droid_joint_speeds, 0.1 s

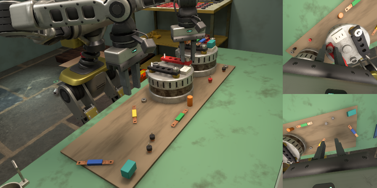R joints 119 44 -115 78 -69 91 28, 510 -290 1033, 0 0 -100, 3 -100 0, 31. L joints 101 13 -93 72 -80 93 -168, 504 35 990, 0 0 -100, -73 -68 0, 26. Torso joints 370. Base. Camera 890 -689 1338, -56 64 -52, 79 61 -10

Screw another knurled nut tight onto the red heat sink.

[0.00, 0.00, 0.00, 0.00, 0.00, 0.00, 0.00, 0.72, 0.04, 0.01, -0.07, 0.04, 0.05, -0.04, 2.01, 0.76, 0.000, 0.000, 0.000, 0.00]
